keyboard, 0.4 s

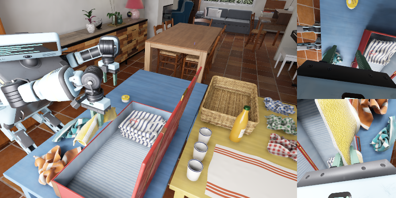R -191 511 604, -1 100 0, -90 0 43, 20. L -203 507 965, 1 100 0, 89 0 -45, 60. Base. Camera 740, 2 54 84, 100 -4 0

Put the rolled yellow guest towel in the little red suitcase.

R> x5 B 6 -27 0.0
